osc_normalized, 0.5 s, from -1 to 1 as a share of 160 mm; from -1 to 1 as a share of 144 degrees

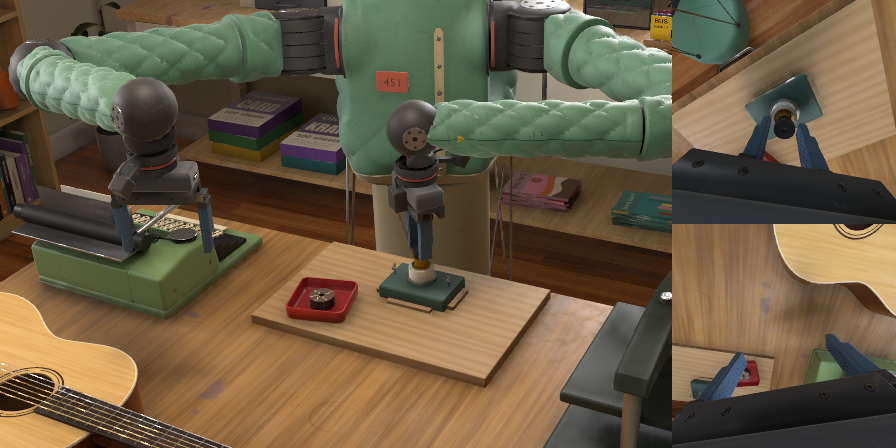R 833 -306 232, 0 0 -100, 0 -100 0, 110. L 620 41 108, 0 0 -100, 90 44 0, 36. Camera 2103 184 949, -87 -16 -47, -15 99 -7

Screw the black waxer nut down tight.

[0.001, 0.004, 0.000, 0.000, 0.000, 0.000, -1.00, -0.001, 0.002, -0.001, 0.000, -0.002, 0.405, 0.34]
